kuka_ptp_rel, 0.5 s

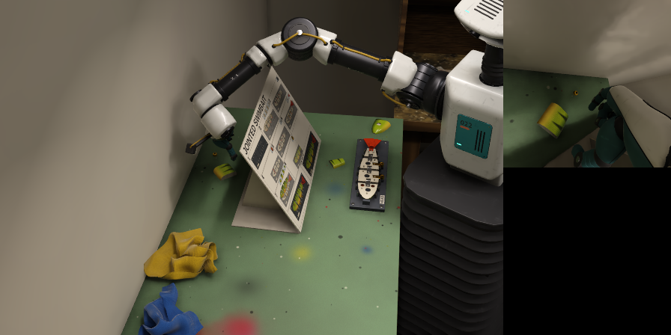R joints -32 115 69 -91 85 -89, 306 -638 82, -36 14 -92, -33 -94 -1, 42, tips 15 8 118, 15 86 119, 6 43 74, -10 40 66, -22 39 59. Torso joints 270. Base. Camera 1355 445 1226, -57 -53 -63, -65 76 -5

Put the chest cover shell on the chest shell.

PTP_REL {A1 -5.81, A2 0.38, A3 -0.55, A4 1.65, A5 -4.84, A6 2.67}
